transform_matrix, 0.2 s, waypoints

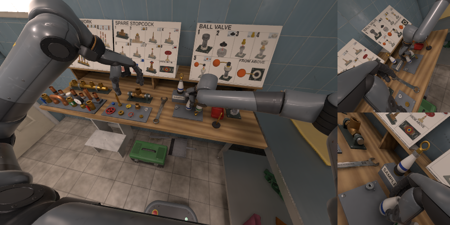R 654 -46 58, 0 -1 -100, 93 36 -1, 26, tips 17 24 124, 25 67 125, 6 66 125, -13 40 67. L 463 201 282, -1 0 -100, -83 56 0, 75, tips 17 -1 123, 28 -92 125, 6 -92 125, -13 -40 67. Camera 130 11 516, 68 9 -73, 13 -99 0
right matrix: -0.362 0.932 -0.003 0.654 0.932 0.361 -0.009 -0.046 -0.008 -0.006 -1.000 0.058; gripper: 0.026; thumb: 0.017 0.024 0.124; index: 0.025 0.067 0.125; middle: 0.006 0.066 0.125; ring: -0.013 0.040 0.067
left matrix: -0.555 -0.832 -0.008 0.463 -0.832 0.555 -0.004 0.201 0.008 0.005 -1.000 0.282; gripper: 0.075; thumb: 0.017 -0.001 0.123; index: 0.028 -0.092 0.125; middle: 0.006 -0.092 0.125; ring: -0.013 -0.040 0.067

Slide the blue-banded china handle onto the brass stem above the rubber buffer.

right matrix: -0.361 0.932 -0.004 0.654 0.932 0.361 -0.010 -0.046 -0.008 -0.007 -1.000 0.057; gripper: 0.011; thumb: 0.017 0.029 0.123; index: 0.025 0.062 0.124; middle: 0.006 0.065 0.124
left matrix: -0.556 -0.831 -0.005 0.462 -0.831 0.556 0.000 0.202 0.003 0.004 -1.000 0.282; thumb: 0.017 -0.001 0.124; middle: 0.006 -0.093 0.125
